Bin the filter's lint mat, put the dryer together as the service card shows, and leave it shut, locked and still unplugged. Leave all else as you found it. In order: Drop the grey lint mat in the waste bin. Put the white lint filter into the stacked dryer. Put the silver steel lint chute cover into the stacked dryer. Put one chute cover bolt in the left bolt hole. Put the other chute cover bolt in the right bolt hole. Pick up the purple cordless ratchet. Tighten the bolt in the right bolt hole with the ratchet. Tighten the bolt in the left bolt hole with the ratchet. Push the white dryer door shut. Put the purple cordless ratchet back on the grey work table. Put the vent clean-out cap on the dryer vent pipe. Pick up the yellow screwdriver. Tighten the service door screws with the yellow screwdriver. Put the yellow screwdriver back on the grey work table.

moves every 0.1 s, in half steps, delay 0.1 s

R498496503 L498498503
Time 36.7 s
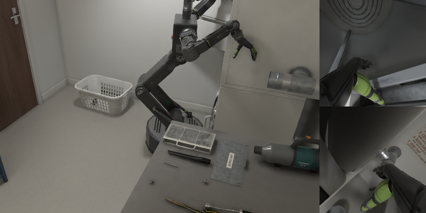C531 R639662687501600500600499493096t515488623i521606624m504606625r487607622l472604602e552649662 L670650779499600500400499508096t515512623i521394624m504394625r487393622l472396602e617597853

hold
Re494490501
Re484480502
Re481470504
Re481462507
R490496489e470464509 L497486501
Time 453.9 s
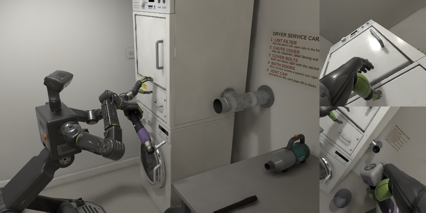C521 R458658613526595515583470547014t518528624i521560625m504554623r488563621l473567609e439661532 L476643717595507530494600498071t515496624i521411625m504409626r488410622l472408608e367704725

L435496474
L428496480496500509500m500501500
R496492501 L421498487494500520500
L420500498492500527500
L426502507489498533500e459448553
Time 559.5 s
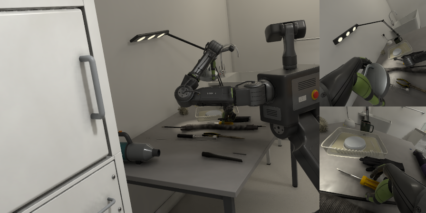C513 R589670789469593521557500582044t515517624i524576625m506576625r490540566l479539560e661610734 L560568702492595530522531407096t515515621i521391622m504391625r488394622l472394600e521578632

R503498499
hold
Rt500505500i500495500m500495500
R503496499
Rt500505500m500495500
Rt500504500i500495500m500495500 Li498505501m501510501
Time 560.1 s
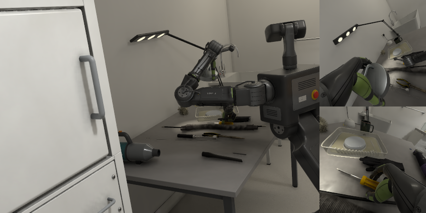C513 R589669789469593521557500582035t515522624i524572625m506572625r490540566l479539560e661610734 L560568701492595530522531407096t515515621i521391622m504391625r488394622l472394600e521578632

R503496499t500504500m500495500
Rt500504500i500495500m500495500
Rt500504500i500495500m500495500
Rt501500500i500499500m500499500
Rt501506498i500498499m500497498r500500499l500500499
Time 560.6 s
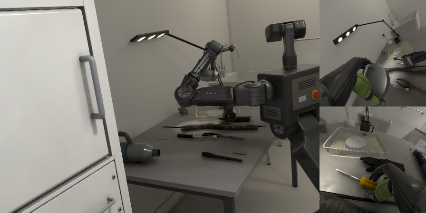C513 R589669789469593521557500582028t515524625i524567626m506567626r490540566l479539560e661610734 L560568701492595530522531407096t515515621i520391622m504391625r488394622l472394600e521578632

Rt501513496i499495498m500495497r500500497l500500497
Rt501518495i499492498m500492497
Rr500500497
Rr500500497l501501498
Rl501501498
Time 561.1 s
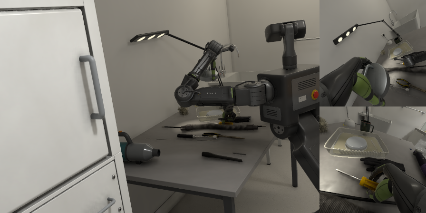C513 R589669789469593521557501582025t515527624i524567625m506567625r490540562l479540557e661610734 L560568701492595530522531407096t515515621i520391622m504391625r488394622l472394600e521578632

Rr500500497l501501498
Rr500500497l500500498
hold
Rr500501497l500500498
hold
hold
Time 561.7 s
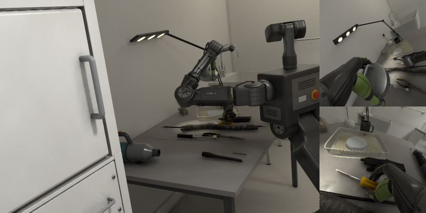C513 R589669789469593521557501582025t515526624i524567625m506567625r490541558l479540553e661610734 L560568701492595530522531407096t515515621i520391622m504391625r488394622l472394600e521578632

Rr500501499l500501498 Lt496490502i500504502
hold
hold
Rr499501499
hold
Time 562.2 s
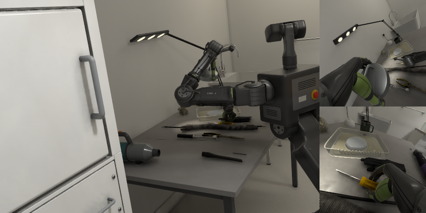C513 R589669789469593521557501582025t515526624i524567625m506567625r490542556l478541551e661610734 L560568701492595530522531407096t515515621i521391622m504391625r488394622l472394600e521578632

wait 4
R504468499
R504440499
R504426499 Lt498490502m500510502
R503426497
R503424497
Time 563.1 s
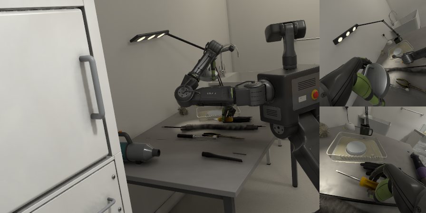C513 R590658789469593521556500583025t515527624i524567625m506567625r490542556l478541551e664605737 L560568701492595530522531407096t515515621i521391622m504391625r488394622l472394600e521578632

R501422496
R500418487503494497500
R497416471506488496500
R490418450506480494500
R485424433507472492500e509462510
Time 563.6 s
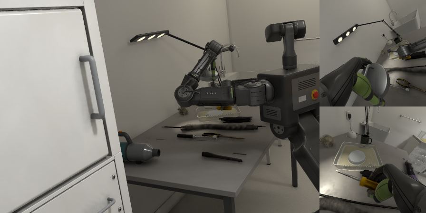C513 R589636784469593522551497586025t515527624i524567625m506567625r490542556l478541551e666596740 L560568702493595530522531407096t515515621i521391622m504391625r488394622l472394600e521578632

R486428427508466490500t503515496i499492498r500501500
R492430427510466489500
R501430430510466489500
R512432436508466488500
R526432445508466490500e534460512
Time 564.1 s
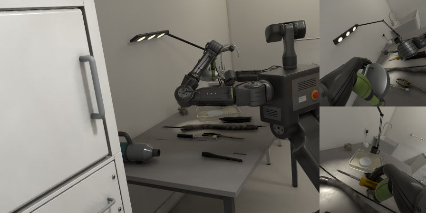C513 R586617765472594521521485596025t516526624i524567625m506566625r490543556l478541551e670587742 L560568701493595530522531407096t515515621i521391622m504391625r488394622l472394600e521579632

R534430451508464490500e540458512
R543430456508464488500e549458511 Le498504499
R551430459510466489500e558458510
R558434461508466488500
R565428466508466490500
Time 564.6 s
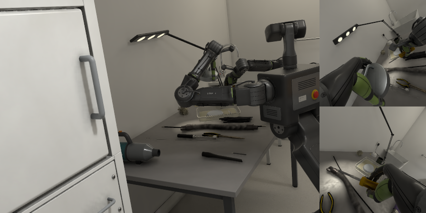C513 R597599752475594521487475596025t516526624i524567625m506566625r490543556l478541551e684576745 L560568701492595530522531407096t515515621i521391622m504391625r488394622l472394600e521579633

R573430473508466490500
R582430478508466490500t500516496
R589434483508466490500
R593436489508468490500
R598438494508470490500
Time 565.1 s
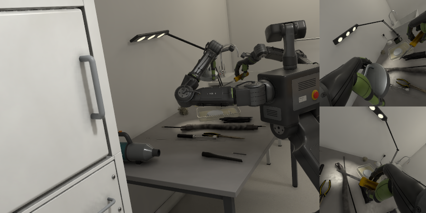C513 R618581746477595522455470584025t515526624i524567625m506566625r490543556l478541551e709570744 L561568701493595530522531407096t515515621i521391622m504391625r488394622l472394600e521579633

R597442496505472491500e609494469
R588448497505474491500
R573454496505478493500
R543472498503486497500
R515488499
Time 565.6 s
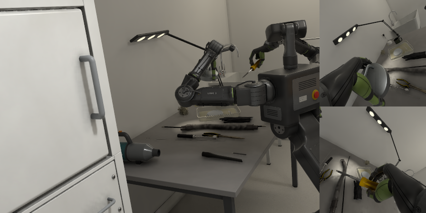C513 R641568745478595523435468569025t515526624i524566625m506566625r490543556l478541551e730569736 L561568702492595530522531407096t515515621i521391622m504391625r488394622l472394600e521579633

hold
hold
hold
R501498496
hold
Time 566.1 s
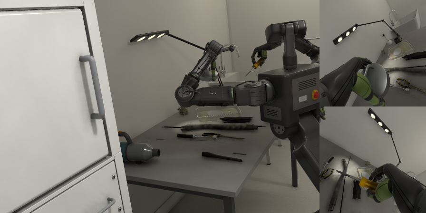C513 R641568745478595523434469569025t515526624i524566625m506566625r490543556l478541551e731570736 L561568702492595530522531407096t515515621i521391622m504391625r488394622l472394600e521579633

R499498496
hold
hold
hold
hold
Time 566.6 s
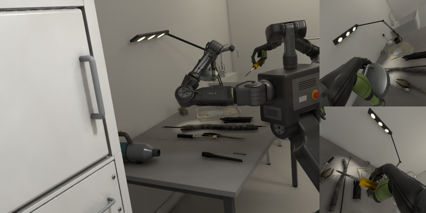C513 R641568745478595523434469569025t515526624i524566625m506566625r490543556l478541551e730570736 L561568702492595530522531407096t515515621i521391622m504391625r488394622l472394600e521579633

hold
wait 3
Rt502516496
hold
hold
hold
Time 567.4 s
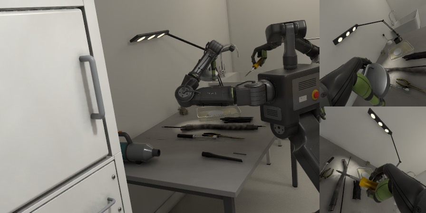C513 R641568745478595523434468569025t515526624i524566625m506566625r490543556l478541551e730570736 L561568702492595530522531407096t515515621i521391622m504391625r488394622l472394600e521579633

B498500502
B491501507
B480502514
B469504522
B460504529
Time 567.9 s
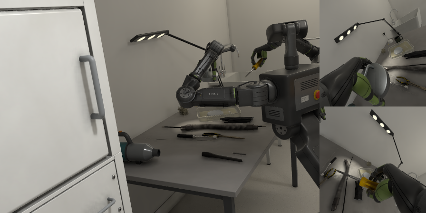C513 R639568738477595521432469566025t515526624i524566625m506566625r490543556l478541551e729569732 L561568692491595529526530408096t515515621i521391622m504391625r488394622l472394600e524578620

B452505534
B445505539
B440506544
R502500501 B436505547
B433505548
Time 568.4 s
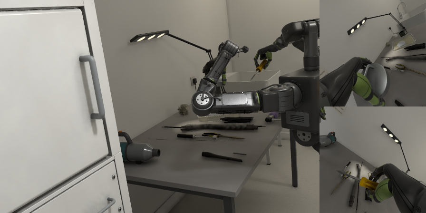C513 R637568707474595518422469555025t515526624i524566625m506566625r490543556l478541551e726570715 L566568649487595528539531413096t515515621i521391622m504391625r488394622l472394600e540579574

B433506549
B434506548
B437505546
B441505542
B447505538
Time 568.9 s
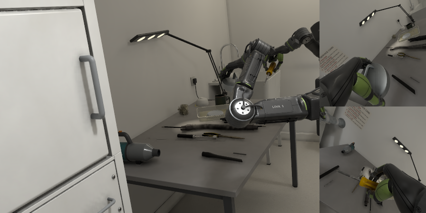C513 R640568672471595513414468540025t515526624i524566625m506566625r490543556l478541551e726570696 L580568602482595525554531422096t515515621i521391622m504391625r488394622l472394600e568579524

B455504533
Lt498490502i498504501 B464504527
B473503520
B483502512
B493501505
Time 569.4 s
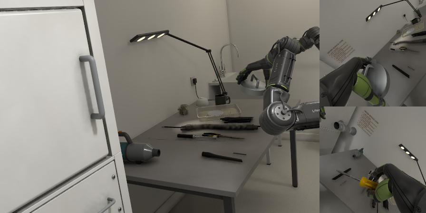C513 R644568654470595511411468532025t515526624i524566625m506566625r490543556l478541551e727570686 L591568579480595524561531427096t515515621i520391622m504391625r487394622l472394600e586579500

R496500505 B499503501
B501507500
B501513500
B501518500
B501523500
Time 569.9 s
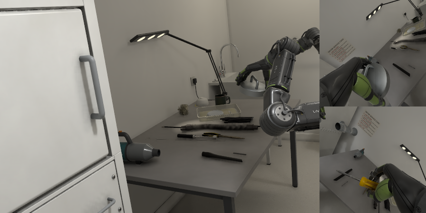C513 R640568651470595510411469532025t515526624i524566625m506566625r490543556l478541551e724570682 L588568576480595523561531427096t515515621i520391622m504391625r487394622l472394600e583579496

B501528500
B501533500
B502538500
B502542500
B502546500
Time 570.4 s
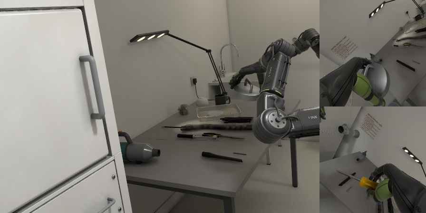C513 R629568636470595510411468532025t515526624i524566625m506566625r490543556l478541551e713570667 L577568561480595523561531427096t515515621i520391622m504391625r487394622l472394600e572579481

B502550500
B503553500
Lt496490502i500504501m501510501 B503557500
B503560500
B502562500
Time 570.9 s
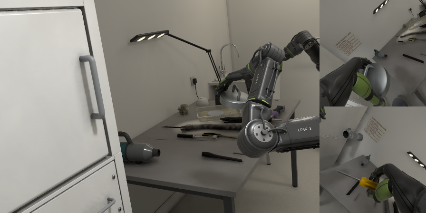C513 R611568612470595510411468532025t515526624i524566625m506566625r490543556l478541551e695570643 L559568537480595523561531427096t515515621i521391622m504391625r488394622l472394600e554579457

B503564501
B503566501
B503568500
B503569500
B503569500
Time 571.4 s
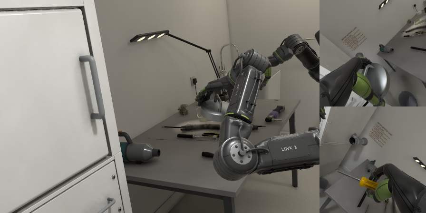C513 R589568583470595510411468532025t515526624i524566625m506566625r490543556l478541551e673570614 L537568508480595523561531427096t515515621i521391622m504391625r488394622l472394600e532579428

B503569500
B503569500
B503568500
B503567500
B503566500
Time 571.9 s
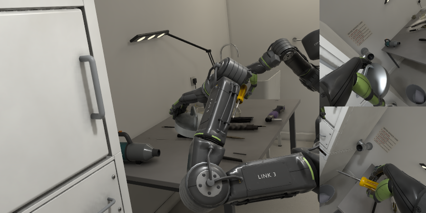C513 R566568553470595510411469532025t515526624i524566625m506566625r490543556l478541551e650570585 L514568478480595523561531427096t515515621i521391622m504391625r488394622l472394600e509579398

B503565501
B503562501
B503560500
B503557500
B503553500
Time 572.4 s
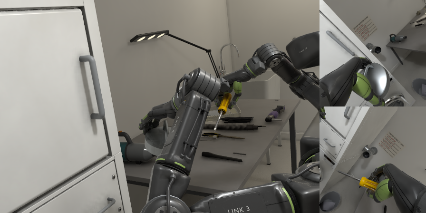C513 R546568526470595511411469532025t515526624i524566625m506566625r490543556l478541551e630570558 L493568451480595523561531427096t515515621i521391622m504391625r488394622l472394600e489579371

B502549500
B502546500
B502542500
B502538500
B501533500
